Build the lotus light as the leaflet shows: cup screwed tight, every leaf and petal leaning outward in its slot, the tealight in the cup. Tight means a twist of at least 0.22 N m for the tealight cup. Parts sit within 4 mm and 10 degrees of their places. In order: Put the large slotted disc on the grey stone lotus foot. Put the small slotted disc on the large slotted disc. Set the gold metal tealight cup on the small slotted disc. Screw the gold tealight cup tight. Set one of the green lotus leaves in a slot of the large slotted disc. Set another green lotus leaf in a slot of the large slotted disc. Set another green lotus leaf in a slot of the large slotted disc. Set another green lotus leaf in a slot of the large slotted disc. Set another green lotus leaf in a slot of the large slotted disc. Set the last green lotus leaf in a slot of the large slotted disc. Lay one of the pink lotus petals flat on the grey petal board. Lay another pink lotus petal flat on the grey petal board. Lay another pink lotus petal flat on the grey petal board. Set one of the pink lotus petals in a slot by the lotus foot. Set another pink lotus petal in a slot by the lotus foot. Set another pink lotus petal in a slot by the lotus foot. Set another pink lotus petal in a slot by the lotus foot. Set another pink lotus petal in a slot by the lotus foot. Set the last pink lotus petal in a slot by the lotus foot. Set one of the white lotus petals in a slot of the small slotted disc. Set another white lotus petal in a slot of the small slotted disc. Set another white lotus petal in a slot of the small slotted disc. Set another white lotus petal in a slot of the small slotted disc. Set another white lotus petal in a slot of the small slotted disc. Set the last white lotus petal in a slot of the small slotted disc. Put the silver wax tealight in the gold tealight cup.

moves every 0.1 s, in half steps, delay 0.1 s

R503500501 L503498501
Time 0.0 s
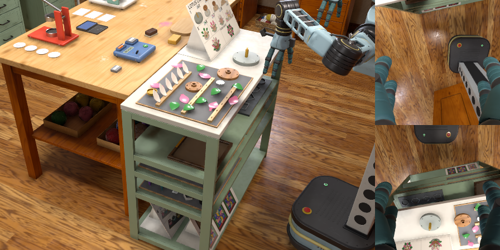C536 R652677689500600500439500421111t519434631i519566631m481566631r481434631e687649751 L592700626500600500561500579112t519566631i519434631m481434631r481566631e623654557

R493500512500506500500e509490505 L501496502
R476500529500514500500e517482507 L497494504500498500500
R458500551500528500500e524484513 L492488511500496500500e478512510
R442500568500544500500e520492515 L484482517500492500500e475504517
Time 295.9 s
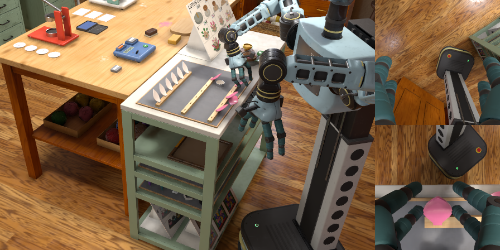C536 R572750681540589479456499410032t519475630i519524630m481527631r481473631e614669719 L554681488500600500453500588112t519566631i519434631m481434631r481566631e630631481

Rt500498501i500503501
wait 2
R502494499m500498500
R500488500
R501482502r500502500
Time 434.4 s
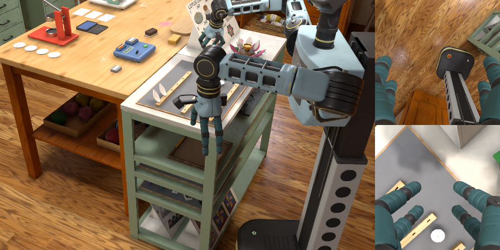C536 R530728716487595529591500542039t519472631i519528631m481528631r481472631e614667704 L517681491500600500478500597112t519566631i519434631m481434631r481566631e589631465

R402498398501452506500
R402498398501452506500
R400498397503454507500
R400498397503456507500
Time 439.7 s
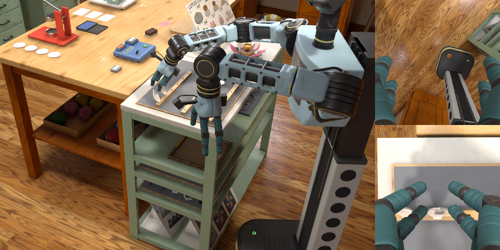C536 R477744665463591519544499590026t519479631i519522631m481523632r481478631e568691686 L516681491500600500478500597112t519566631i519434631m481434631r481566631e589631465

R502466499m500498499
R502476499r500502499
R502484499m500497499
hold
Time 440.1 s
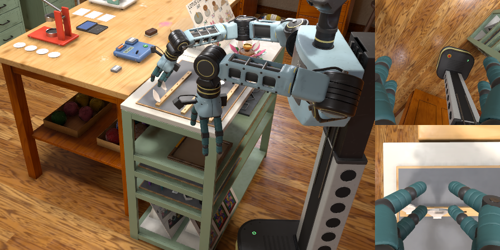C536 R477739665463591519544499590026t519479631i519522631m481522631r481478631e567689686 L517681491500600500478500597112t519566631i519434631m481434631r481566631e589631465

hold
hold
hold
R517488512496506502500
R535480523494512501500r500503500
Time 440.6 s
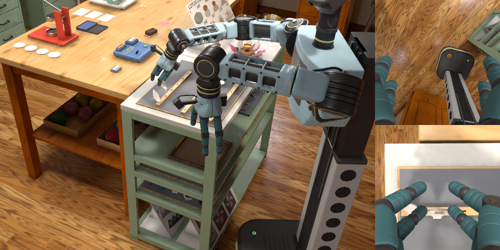C536 R477739665463591519545499590026t519479631i519522631m481522631r481478631e568689687 L517681491500600500478500597112t519566631i519434631m481434631r481566631e589631465

R560478538487526500500m500497500
R580484551479538499500
R591490561472550498500
R597492564470558497500
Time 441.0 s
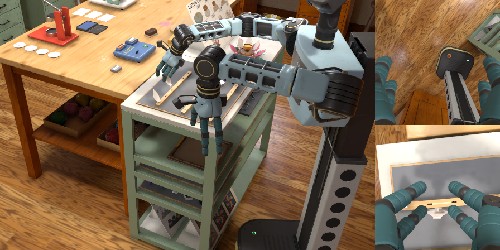C536 R486736671465592517557506582026t519479631i519522631m481522631r481478631e578687694 L517681491500600501478500597112t519566631i519434631m481434631r481566631e589631465

R597494564467564496500
R596494563466570494500
R594494562466574494500r500503499
R593494560467576491500
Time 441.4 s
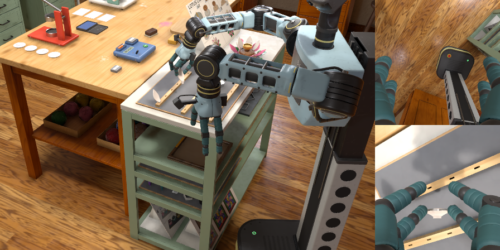C536 R502735681471595512582518555026t519479631i519522631m481522631r481478631e592681701 L517681491500600500478500597112t519566631i519434631m481434631r481566631e589631465

R589494557469576491500
R587494556470578488500m500497499r500503499
R584494555472580487500
R584494555473582486500
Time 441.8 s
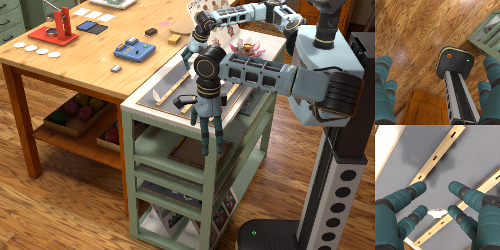C536 R516734690479598505597520513027t519479631i519522631m481522631r481478631e603673704 L517681491500600500478500597112t519566631i519434631m481434631r481566631e589631465

R583494553474582483500
R581494554474582483500
R581494554478582482500
R580494552480582481500
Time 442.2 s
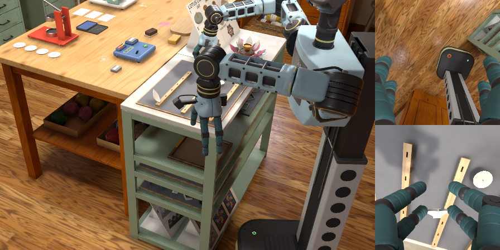C536 R529734698488599498594511466027t519479631i519522631m481522631r481478631e613666704 L517681491500600500478500597112t519566631i519434631m481434631r481566631e589631465

R580494551482582480500r500504499e539474494
R580494551483582477500m500497499e535480494
R580494552484582476500
R580494552488582475500
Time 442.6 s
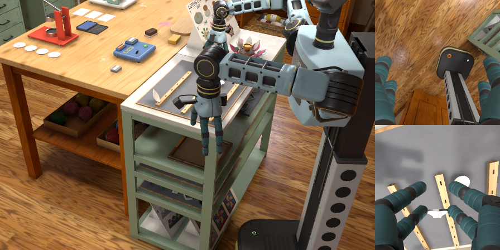C536 R542733707496600491569496428027t519479631i519522631m481522631r481478631e619662703 L517681491500600500478500597112t519566631i519434631m481434631r481566631e589631465

R580494552490582474500
R580494552491582471500
R583494553492580470500
R583494553494578469500
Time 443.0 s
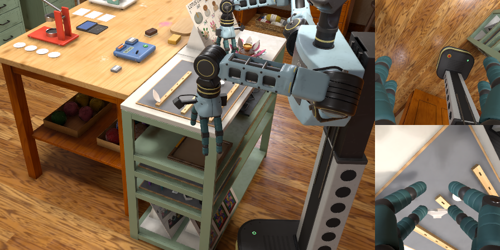C536 R555732715505599484528483405027t519479631i519522631m481522631r481478631e623658701 L517681491500600500478500597112t519566631i519434631m481434631r481566631e589631465

R587494556496576469500
R588494555498576468500
R589494557501574469500r500504500e509492496
R592494558502572468500
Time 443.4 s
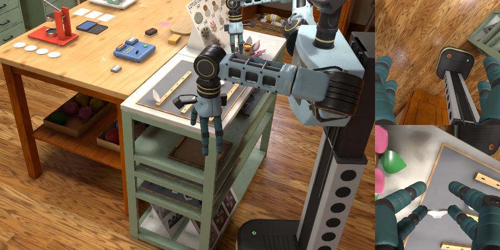C536 R569732724513596477482480404027t519479631i519522631m481522631r481478631e626655700 L517681491500600500478500597112t519566631i519434631m481434631r481566631e589631465

R593494560502568468500
R595494559502564468500m500496499
R591496556504554471500
R585496552505546473500
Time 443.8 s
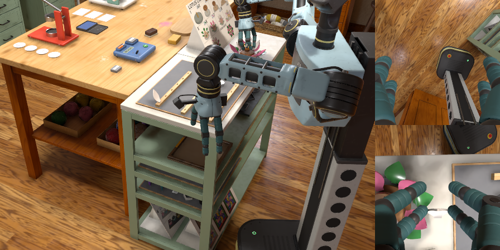C536 R584731733520594471445487418027t519479631i519522631m481522631r481478632e626654700 L517681491500600500478500597112t519566631i519434631m481434631r481566631e589631465

R576500548506536480500r500503499
R566504540504528485500r500503498
R546518527504518489500
R527530514
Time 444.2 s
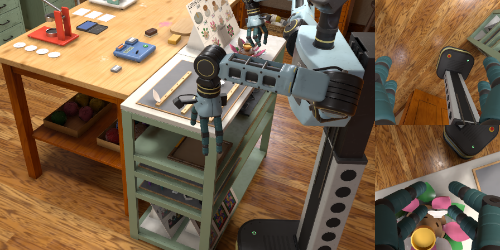C536 R596731741524592468428495431027t519479631i519522631m481522631r481478631e625655700 L517681491500600500478500597112t519566631i519434631m481434631r481566631e589631465

R512526506
R504516500
hold
R501500497
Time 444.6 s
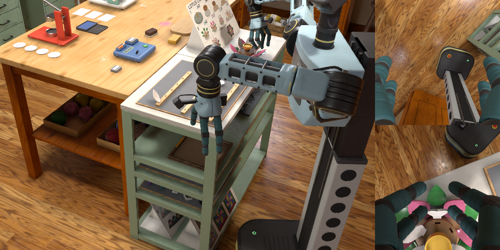C536 R598735742525591468426497433027t519479631i519522631m481522631r481478631e624656701 L516681491500600500478500597112t519566631i519434631m481434631r481566631e589631465

hold
hold
Rr500504500
hold
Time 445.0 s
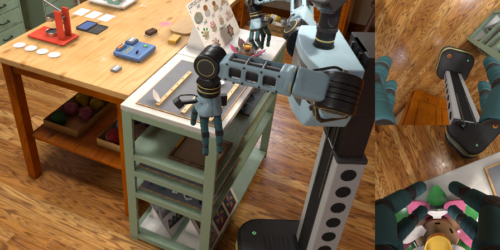C536 R598735742525592469426497433027t519479631i519522631m481522631r481478631e624656701 L517681491500600500478500597112t519566631i519434631m481434631r481566631e589631465

R501498497
R502498495
hold
hold
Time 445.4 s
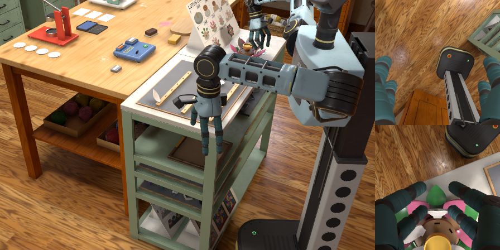C536 R598735742525592469426497433027t519479631i519522631m481522631r481478631e624656701 L517681491500600500478500597112t519566631i519434631m481434631r481566631e589631465

hold
R495498507
R487498515502498499500
R483498519
R482498518
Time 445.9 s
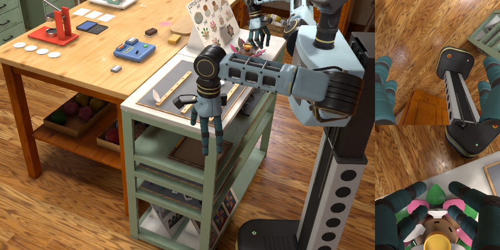C536 R597735743526592469427497432027t519479631i519522631m481522631r481478631e622657701 L517681491500600500478500597112t519566631i519434631m481434631r481566631e589631465

R488502512502498499500
R495508507r500503498
R500510500
R502510499
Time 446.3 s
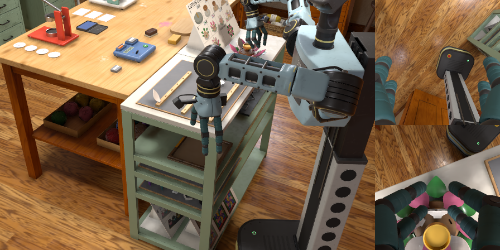C536 R595736746526592470427498432027t519479631i519522631m481522631r481478631e620659702 L517681491500600500478500597112t519566631i519434631m481434631r481566631e589631465

R502510499
R500510500
Rm500495499r500504500
hold
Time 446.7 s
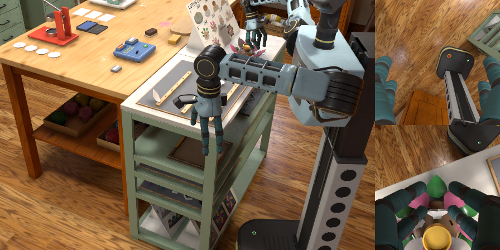C536 R595738746526592470427498431027t519479631i519522631m481522631r481478630e619660702 L517681491500600500478500597112t519566631i519434631m481434631r481566631e589631465

hold
hold
Rm500496499
R503500496
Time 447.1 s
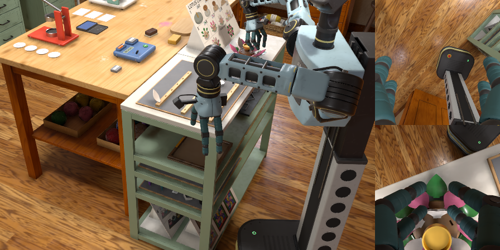C536 R594738746526592470427499431027t519479631i519522631m481521631r481478631e619660702 L517681491500600500478500597112t519566631i519434631m481434631r481566631e589631465

R503504496
R502508499
R502510499m500497499
hold
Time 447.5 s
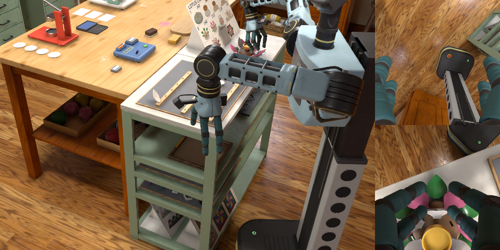C536 R595739746526592470427498431027t519479631i519522631m481521631r481478631e619661702 L517681491500600500478500597112t519566631i519434631m481434631r481566631e589631465

hold
Rt500495500i500505500m500502500r500500499
Rm500503500r500499499
Ri500504500m500503500r500498499
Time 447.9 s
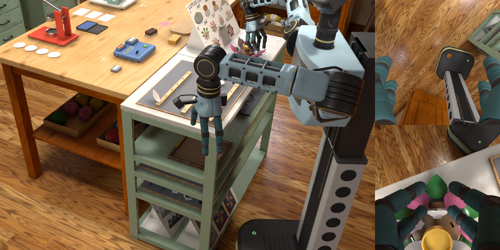C536 R595739746526592470427499431031t519476631i519524631m481522631r481477631e619661703 L517681491500600500478500597112t519566631i519434631m481434631r481566631e589631465

Rm500503500r500498500
Rr500498500
Rr500498501
Rm500501500
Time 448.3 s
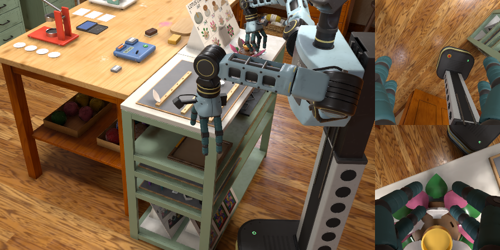C536 R594740746526592470427499431036t519474631i519526631m481526631r481475631e619661703 L517681491500600500478500597112t519566631i519434631m481434631r481566631e589631465

hold
Rr500499500
hold
R501494497
R500472496
R493450490501498502500t500498500i500502500m500502500r500498500
R468450471499488507500e523482493
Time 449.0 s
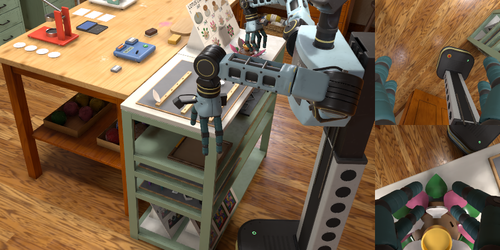C536 R594738746526592470427499431036t519474631i519526631m481526631r481474631e620659702 L517681491500600500478500597112t519566631i519434631m481434631r481566631e589631465

R440464449498474514500e522484494
R416484431494460520500
R406492425494448525500
R403498422493442528500
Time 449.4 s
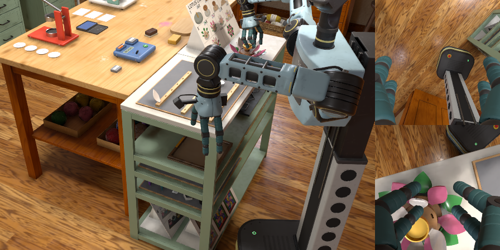C536 R585732738524593473438493422039t519472631i519528631m481528631r481472631e622657701 L517681491500600500478500597112t519566631i519434631m481434631r481566631e589631465

R406498423495436531500
R411498425495434531500
R414498426496430533500
R415498430498428532500
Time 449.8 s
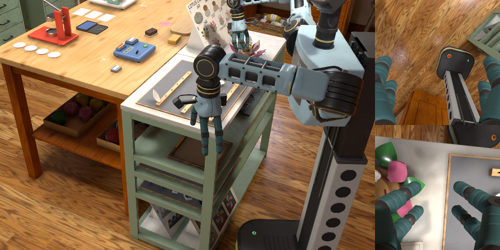C536 R569732727518596478471484406040t519472631i519528631m481528631r481472631e622657701 L517681491500600500478500597112t519566631i519434631m481434631r481566631e589631465

R416498431499426531500
R419498432501426530500
R419500432502424528500
R422498433504422527500
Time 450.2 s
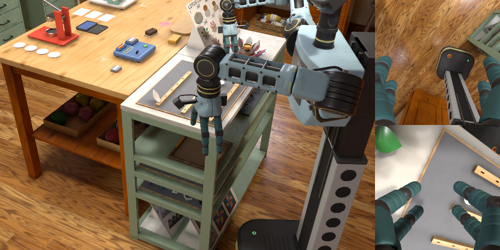C536 R555732716509598484515482403040t519472631i519528631m481528631r481472631e620660702 L517681491500600500478500597112t519566631i519434631m481434631r481566631e589631465

R422500435506422526500
R423498437508422527500
R425498436510422526500
R426498438511420523500
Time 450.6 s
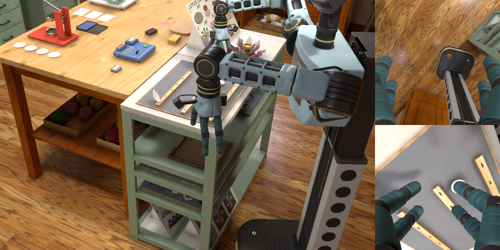C536 R542733706501599490557491418040t519472631i519528631m481528631r481472631e615664703 L517681491500600500478500597112t519566631i519434631m481434631r481566631e589631465

R426498438515420522500
R426500438517420521500
R423500437518420520500
R425500436518420518500
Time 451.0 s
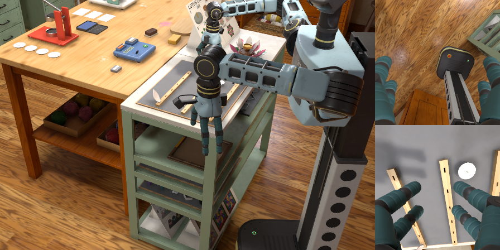C536 R529733697493600497587505451040t519472631i519528631m481528631r481472631e608669704 L517681491500600500478500597112t519566631i519434631m481434631r481566631e589631465

R423498437519422517500
R423498437521422516500
R422498435525424515500
R422500435527424514500e429542481
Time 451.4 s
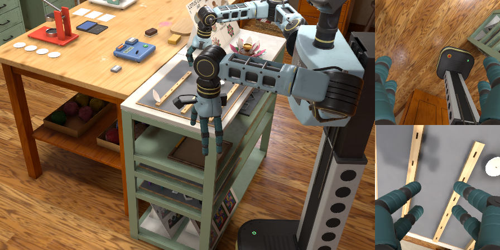C536 R516733687484599502599516495040t519472631i519528631m481528631r481472631e598677703 L517681491500600500478500597112t519566631i519434631m481434631r481566631e589631465

R420500434528424511500e424536476
R419500432528426511500e422532471
R417498433528428509500e418536464
R415498430530430508500
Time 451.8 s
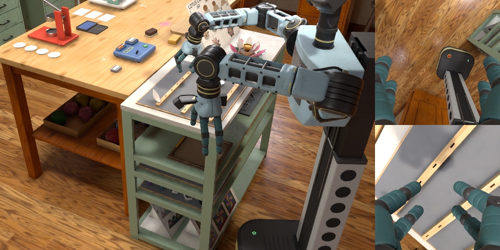C536 R502733677476597509591519538040t519472631i519528631m481528631r481472631e585683699 L517681491500600500478500597112t519566631i519434631m481434631r481566631e589631465

R413498429530432508500
R412500427529434506500
R413500429529440506500
R416500431527448505500
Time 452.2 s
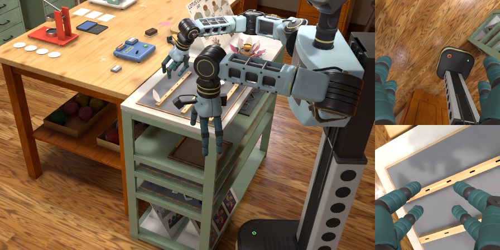C536 R488733665470594514569512571040t519472631i519528631m481528631r481472631e572688690 L516681491500600500478500597112t519566631i519434631m481434631r481566631e589631465

R423500437524456504500
R431504444520466504500
R443510454514474502500
R463522469510484502500
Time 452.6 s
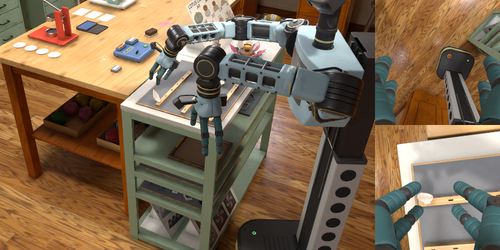C536 R475733656465592518549502587040t519472631i519528631m481528631r481472631e561689681 L516681491500600500478500597112t519566631i519434631m481434631r481566631e589631465

R481532483
R493528495
R500518500
hold
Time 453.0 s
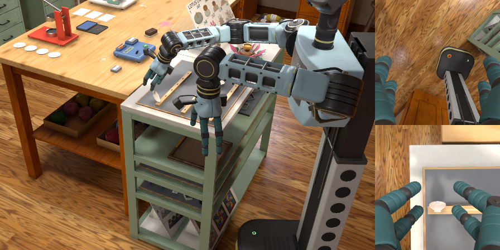C536 R471737652463591519545499589040t519472631i519528631m481528631r481472631e559690678 L516681491500600500478500597112t519566631i519434631m481434631r481566631e589631465

hold
hold
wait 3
R504498503
hold
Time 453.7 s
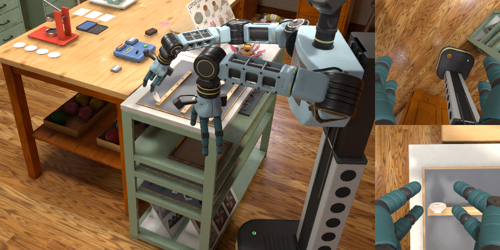C536 R471738653463591519545499589040t519472631i519528631m481528631r481472631e559690678 L517681491500600500478500597112t519566631i519434631m481434631r481566631e589631465

hold
hold
R503514501
R503530501
R502542499500498500500
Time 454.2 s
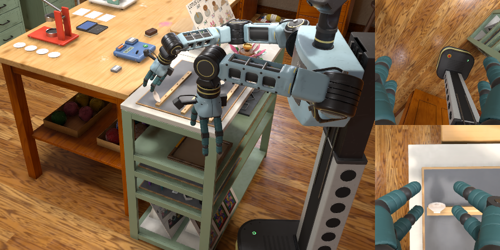C536 R471739653463591519545499589040t519472631i519528631m481528631r481472631e559691678 L517681491500600500478500597112t519566631i519434631m481434631r481566631e589631465

R503542501
R503538501
R504530500
hold
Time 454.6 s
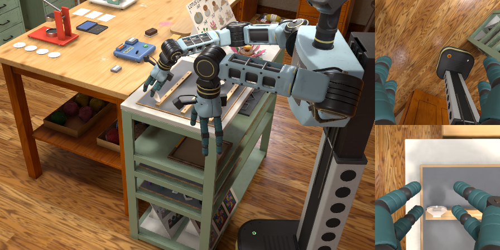C536 R471746653463591519544499590040t519472631i519528631m481528631r481472631e560693677 L516681491500600500478500597112t519566631i519434631m481434631r481566631e589631465

hold
R503502501
Rt500505500i500495500m500495500r500505500
hold
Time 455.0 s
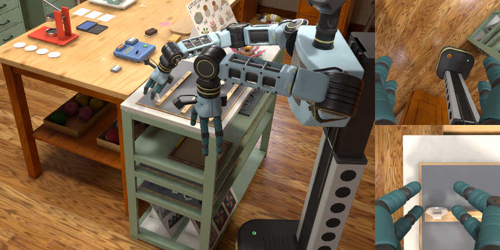C536 R471747653463591519544499590040t519472631i519528631m481528631r481472631e560694677 L517681491500600500478500597112t519566631i519434631m481434631r481566631e589631465

Rt500505500i500495500r500505500
Ri500497499m500497499r500503499
Rt500505499i500491498m500492498r500508498
Rt500508497i500487496m500487496r500513496
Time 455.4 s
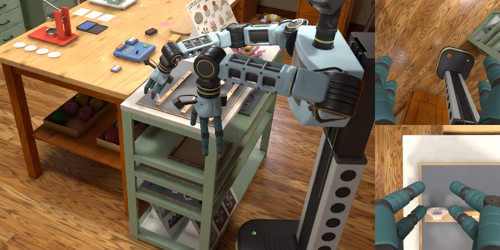C536 R471748653463591519544499590029t519477631i519523631m481523631r481477631e560694677 L517681491500600500478500597112t519566631i519434631m481434631r481566631e589631465

Rt500508497i500487496m500487496r500513496
Rt500498501i500504502m500501501r500500501
Rm500501501
Ri500510503
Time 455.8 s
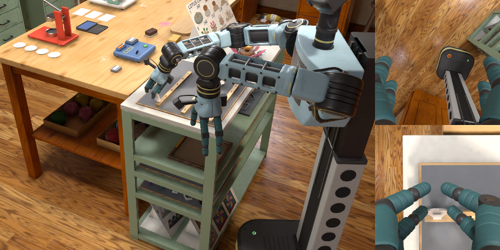C536 R471747653463591519544499590015t519482630i519514629m481522631r481478631e560694677 L517681491500600500478500597112t519566631i519434631m481434631r481566631e589631465

Ri500505501
Rt500499500
hold
R503498501
R502492499501502502500
R501486502m500499500r500502499
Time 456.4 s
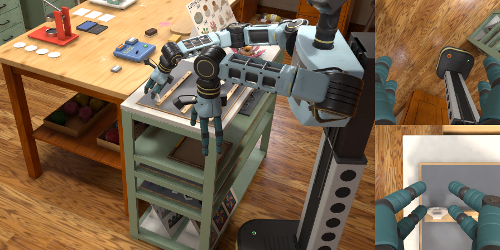C536 R471747653463591519544499590027t519478631i519522631m481523631r481477632e560694677 L517681491500600500478500597112t519566631i519434631m481434631r481566631e589631465

R501480502
R503472501m500498500
R502466499
R502464499
